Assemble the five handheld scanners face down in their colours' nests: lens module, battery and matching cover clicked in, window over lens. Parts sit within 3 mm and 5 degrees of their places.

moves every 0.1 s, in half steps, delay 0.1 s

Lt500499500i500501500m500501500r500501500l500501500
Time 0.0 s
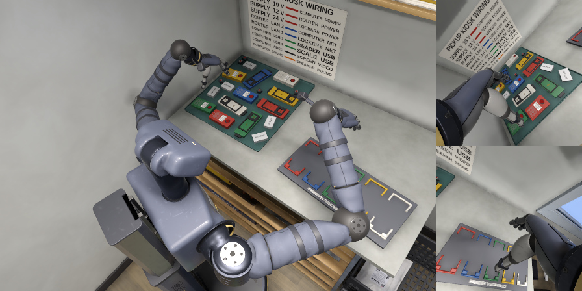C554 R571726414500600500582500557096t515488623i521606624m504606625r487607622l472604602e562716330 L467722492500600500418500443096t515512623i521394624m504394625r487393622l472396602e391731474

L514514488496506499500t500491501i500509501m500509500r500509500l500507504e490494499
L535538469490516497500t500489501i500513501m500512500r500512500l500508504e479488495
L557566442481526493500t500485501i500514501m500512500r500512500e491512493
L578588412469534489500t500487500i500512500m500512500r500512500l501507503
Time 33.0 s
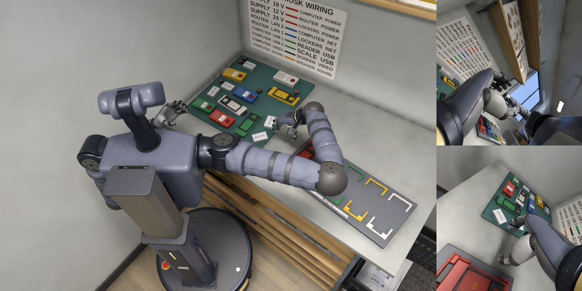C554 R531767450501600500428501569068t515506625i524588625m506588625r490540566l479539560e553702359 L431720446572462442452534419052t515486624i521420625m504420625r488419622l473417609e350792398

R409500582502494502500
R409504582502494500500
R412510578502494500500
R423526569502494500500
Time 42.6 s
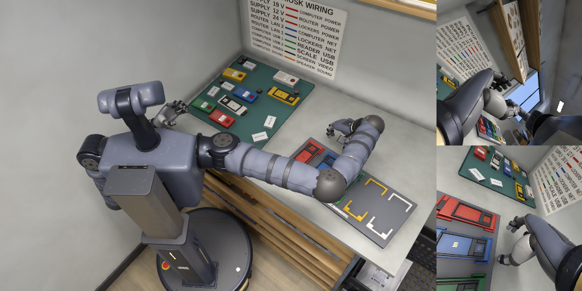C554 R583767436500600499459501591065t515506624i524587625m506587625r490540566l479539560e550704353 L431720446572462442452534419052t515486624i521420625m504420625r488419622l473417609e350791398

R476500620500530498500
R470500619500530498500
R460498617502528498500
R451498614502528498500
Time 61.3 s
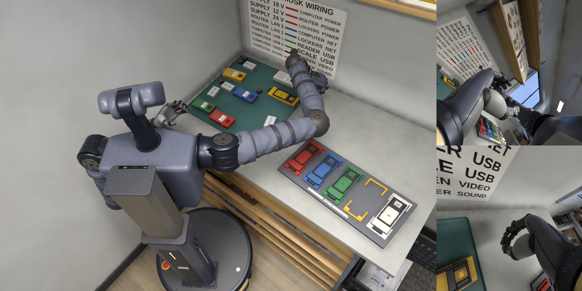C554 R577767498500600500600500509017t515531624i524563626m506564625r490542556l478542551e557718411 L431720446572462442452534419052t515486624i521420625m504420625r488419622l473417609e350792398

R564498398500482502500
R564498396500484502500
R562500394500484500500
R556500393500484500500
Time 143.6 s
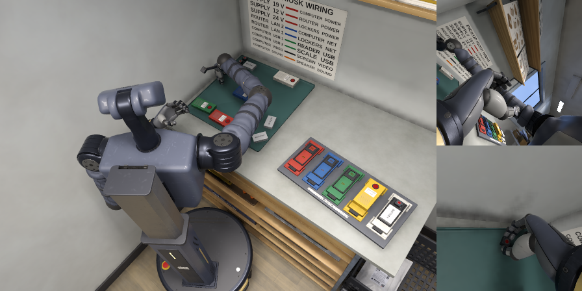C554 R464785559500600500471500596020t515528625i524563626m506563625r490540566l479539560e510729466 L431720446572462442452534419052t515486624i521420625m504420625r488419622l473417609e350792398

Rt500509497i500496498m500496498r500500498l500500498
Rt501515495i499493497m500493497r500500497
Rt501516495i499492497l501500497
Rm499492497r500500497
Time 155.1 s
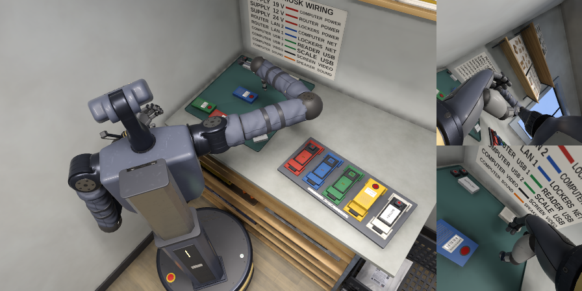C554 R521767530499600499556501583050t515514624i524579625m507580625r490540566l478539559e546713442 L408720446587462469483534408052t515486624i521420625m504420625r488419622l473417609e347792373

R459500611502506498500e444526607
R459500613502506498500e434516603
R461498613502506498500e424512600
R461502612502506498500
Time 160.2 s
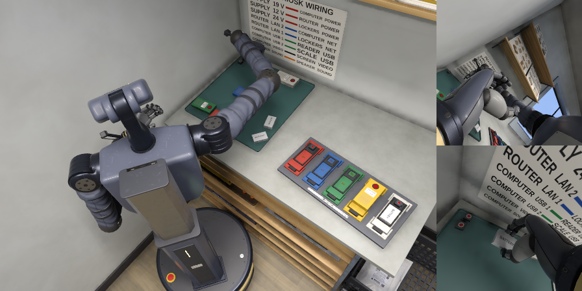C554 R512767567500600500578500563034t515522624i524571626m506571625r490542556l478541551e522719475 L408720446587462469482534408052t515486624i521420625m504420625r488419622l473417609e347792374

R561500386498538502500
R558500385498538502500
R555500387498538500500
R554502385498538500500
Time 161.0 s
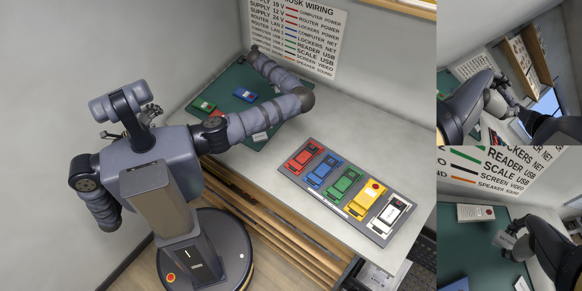C554 R535767517500600501599500512034t515522624i524571626m506571625r490542556l478541551e547713441 L408720446587462469482534408052t515486624i521420625m504420625r488419622l473417609e347792374

R534500378498538502500
R530500377498538502500e517476414
R527500375498538500500
R523500374498538500500
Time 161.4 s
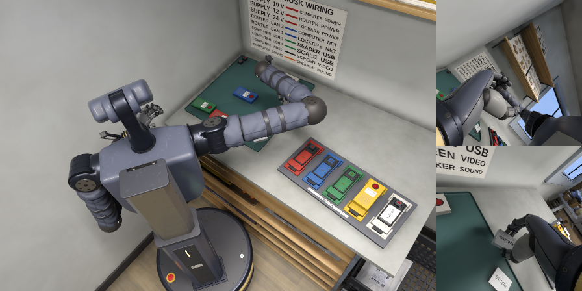C554 R543767491500600501599500484034t515522624i524571626m506571625r490542556l478541551e552707422 L408720446587462469482534408052t515486624i521420625m504420625r488419622l473417609e347792374

R521500374498538502500
R517500373498538502500e487442409
R515500375498538500500e478432414
R512500376498538500500e473448409
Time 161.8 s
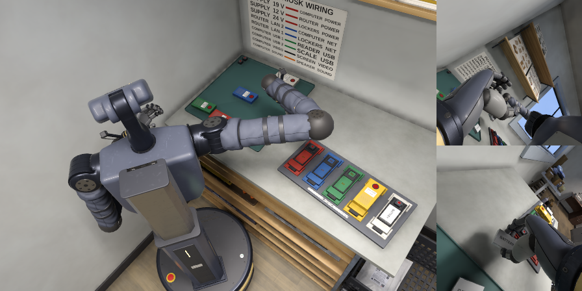C554 R547767463500600501590500457034t515522624i524571626m506571625r490542556l478541551e551698401 L408720446587462469482534408052t515486624i521420625m504420625r488419622l473417609e347792374

R510504378498538502500e469468406
R508514392500532502500
R505522412500526500500
R505522442498518500500
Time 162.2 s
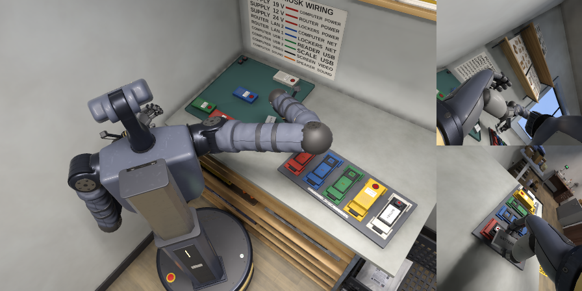C554 R549768437500600501575501434034t515522624i524571626m506571625r490542556l478541551e544689382 L408720446587462469482534408052t515486624i521420625m504420625r488419622l473417609e347792373

R503518466498510500500
R502510484498506500500
hold
hold
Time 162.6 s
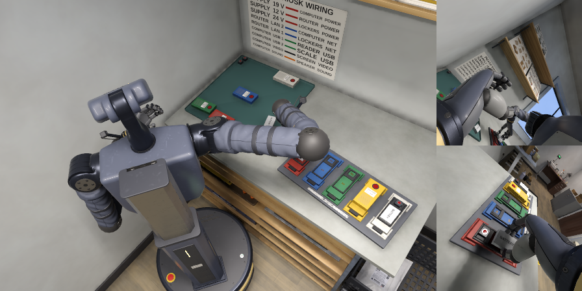C554 R550772428500600500569500427034t515522624i524571626m506571625r490542556l478541551e542687377 L408720446587462469482534408052t515486624i521420625m504420625r488419622l473417609e347792373

hold
R500508500
R500518500
R500520500
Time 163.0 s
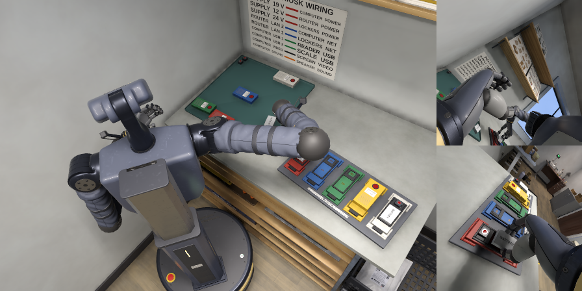C554 R550774428500600500568500427034t515522624i524571626m506571625r490542556l478541551e542687378 L408720446587462469482534408052t515486624i521420625m504420625r488419622l473417609e347792373

R500516500
R500512500
R500508500e502510500
R500508500
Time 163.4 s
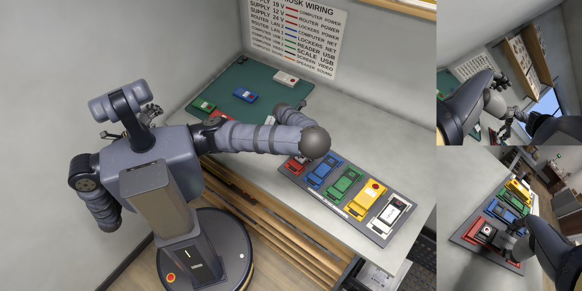C554 R550777428500600500568500427034t515522624i524571626m506571625r490542556l478541551e543688380 L408720446587462469482534408052t515486624i521420625m504420625r488419622l473417609e347792373

R500508500
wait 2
Rt501512498i499494499m500494499
R500498502t500499500i500499500m500499500
Rt500499500i500502500m500502500
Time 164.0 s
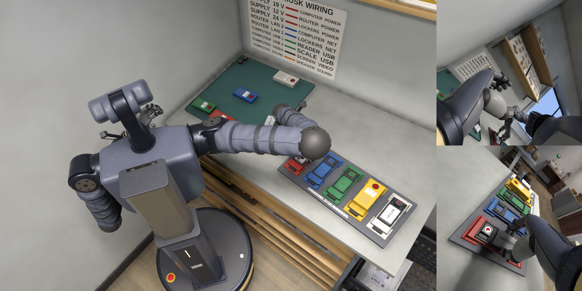C554 R550778428500600500568499427034t515522624i524571626m506571625r490542556l478541551e543690380 L408720446587462469482534408052t515486624i521420625m504420625r488419622l473417609e347792374

Rt500498500i500503500m500503500
R500498500t500497500i500504500m500504500
R500496500t500496500i500504500m500504500r500499502l500500501
R500486500t500497500r501497503l500499504
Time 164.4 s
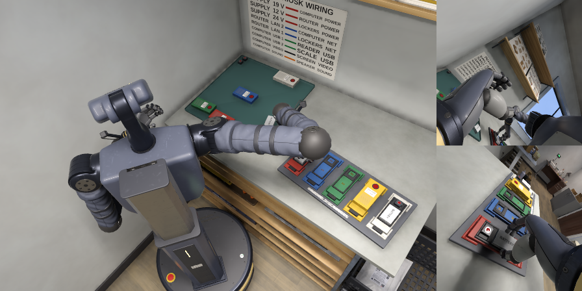C554 R550778428500600500568500427040t515519625i524574626m507574626r490542556l478541551e543690380 L408720446587462469482534408052t515486624i521420625m504420625r488419622l473417609e347792374

R501476496t500499500r500499506l500499503
R508478485496502497500r500499504l501498505
R518488474495500495500r500500503l501500503
R520498473493500493500r500500502
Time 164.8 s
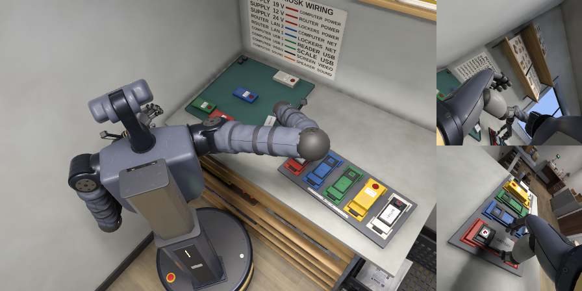C554 R551774427501600499568498427046t514516625i524577626m507577626r490540561l478540555e542688377 L408720446587462469482534408052t515486624i521420625m504420625r488419622l473417609e347792374

R515502478495500495500r500500502l500500502
R510506489496500497500r500500502
R503512496t501501500r500500502
R500518500r500500502l501500501
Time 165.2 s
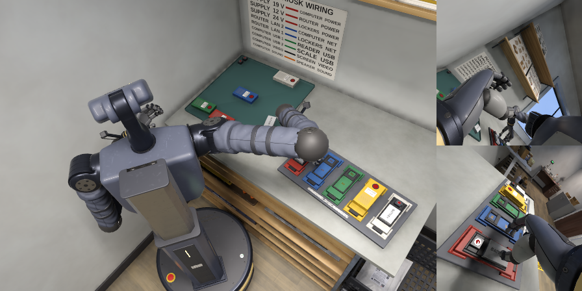C554 R555774422504600495568493427046t514516625i524577626m507577626r490540564l478540558e541686376 L408720446587462469482534408052t515486624i521420625m504420625r488419622l473417609e347792374

R500520500
R502528500l501499501
R502534500
R504534499
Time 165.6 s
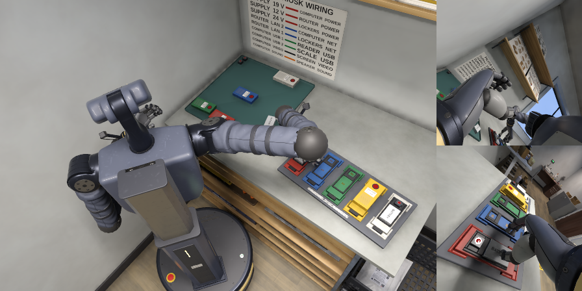C554 R554775423505600496568494427044t515518624i524577626m507577626r490540566l479540559e541686377 L407720446587462469483534408052t515486624i521420625m504420625r488419622l473417609e347792374

R504534499t501498501
hold
hold
R506520499497500504500t500497502e504510499
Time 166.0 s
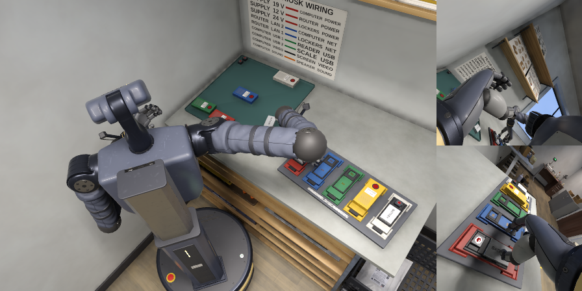C554 R554776423504600498568496427044t515518623i524577626m507577626r490540566l479539560e540686376 L407720445587462469483534408052t515486624i521420625m504420625r488419622l473417609e347792373

R507506497503500509500
R506494499t500496502
R502482500498500500500
R498482502t501500500
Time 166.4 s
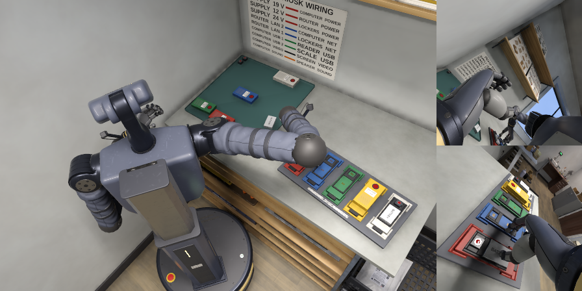C554 R555775422499600501568501427046t515516625i524577626m507577626r490540566l479539560e538686372 L409720446587462469482534408052t515486624i521420625m504420625r488419622l473417609e347792374

Rt500502500
Rt500502499
hold
hold
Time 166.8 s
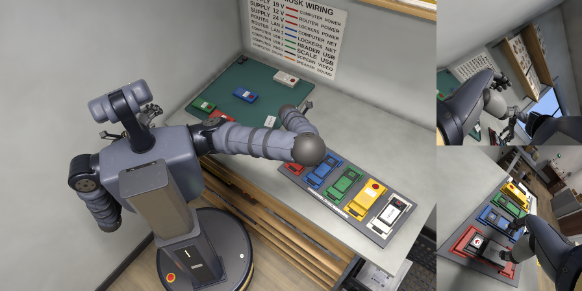C554 R555773422500600500568500427046t515516625i524577626m507577626r490540566l479539560e538685372 L408720446587462469482534408052t515486624i521420625m504420625r488419622l473417609e347792374

hold
Rt500499500i500501500m500499499
Rt499493501i498508501m499489495
Rt499483501i495519501m498475480
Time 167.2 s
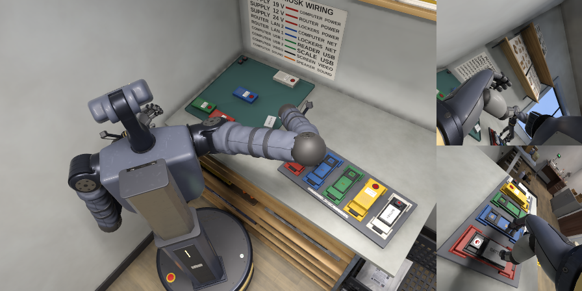C554 R555773422500600500568500427045t515516624i524577626m507577625r490540566l479539560e538685372 L408720446587462469482534408052t515486624i521420625m504420625r488419622l473417609e347792374

Rt500476499i493523499m499469460
Rt501478498i494520497m501480461
Ri496510497m501491473
Rm501499488
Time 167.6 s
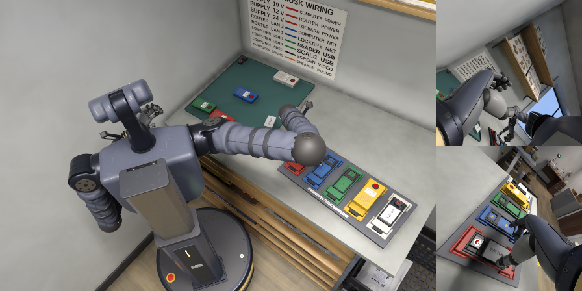C554 R555773422500600500568500427064t515494624i517601625m505545588r490540566l479539560e538685372 L408720446587462469482534408052t515486624i521420625m504420625r488419622l473417609e347792374

Rm500499493
hold
R500492502t500512501i500492501
R499476504500498500500t500516501i500489501
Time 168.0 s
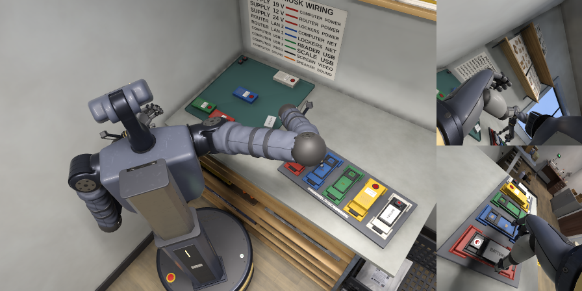C554 R555773422500600500568500427071t515488623i515605624m506544575r490540566l479539560e538685372 L408720446587462469482534408052t515486624i521420625m504420625r488419622l473417609e347792374

R502470516500492500500t500515501i500488501
R503472537500482500500t500512500i500487500
R505482563498470502500t500513500i500487500
R507492590495456503500t500513500i500488500e532512555
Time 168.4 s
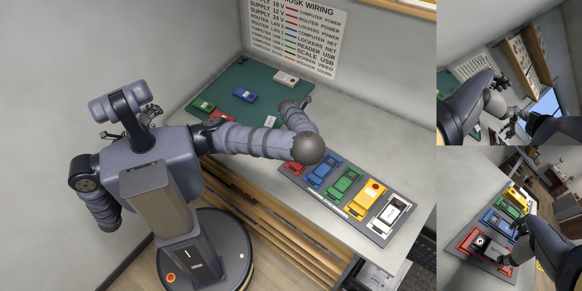C554 R555768426500600500573500432047t516505625i515591625m506544574r490540566l479539560e538684373 L408720446587462469482534408052t515486624i521420625m504420625r488419622l473417609e347792374

R508500610493448505500t500512500i500488500e540522573
R506500620489442504500t500510500i500488500e538522585
R504500624487440504500t500504500i500493500e533524592
R502500626485440504500t500503499i500494499m500500499l500500499e529530593
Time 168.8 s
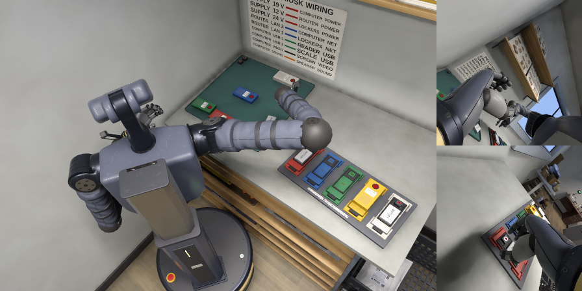C554 R556767449497600493593500464024t516520625i515575625m506544574r490540566l479539560e546687388 L408720446587462469482534408052t515486624i521420625m504420625r488419622l473417609e347792374

R498500625484440502500t499500500i500498500m501500500l500501500e522534594
R496502625482438499500t500502500i500497500e516540595
R489502626480438497500t501511498i501489498m500500498r500501498l500500498
R483500625482440495500t500502500i500499500m499500500r500501500l500499500
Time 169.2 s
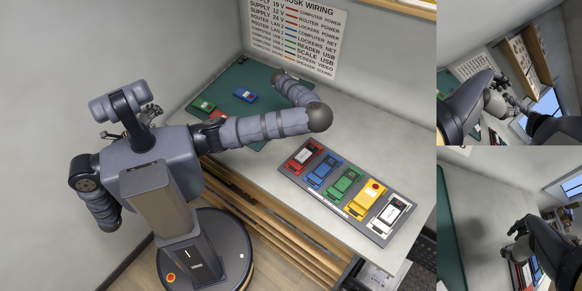C554 R556767479503597477599501514019t515523624i516570625m507543574r490540566l479540560e551697414 L408720446587462469482534408052t515486624i521420625m504420625r488419622l473417609e347792373

R478502624485440494500t501510498i501491498m499500499r500500499l500500499
R472500621487438490500t499496501i499505501m500500502r500500501l500500501
R466500618489438490500m500500501
R460500617491438491500r500500501
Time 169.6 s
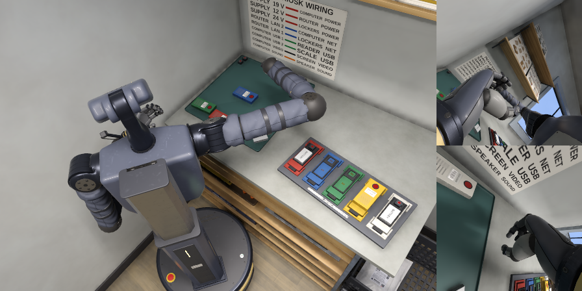C554 R552767502517594470586501552008t516530623i516563624m506543573r490540565l479539559e550706429 L408720446587462469482534408052t515486624i521420625m504420625r488419622l473417609e347792373

R453500614493438491500
R447500609497438493500
R442500607501440496500
R438498604502440498500
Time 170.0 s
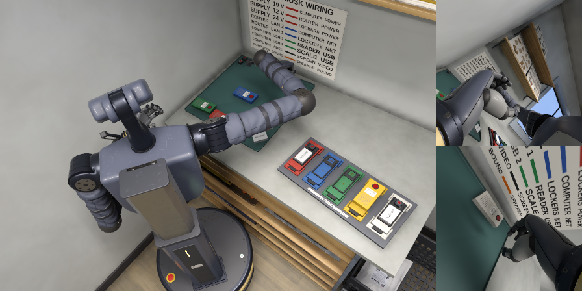C554 R542767530536591478549501587016t515525624i515569625m506543574r490540566l478539559e544718447 L408720446587462469482534408052t515486624i521420625m504420625r488419622l473417609e347792373

R434498601504438501500
R429498597504438501500e471516546
R426500592502438500500e467516548
R424498592502438500500e462514549
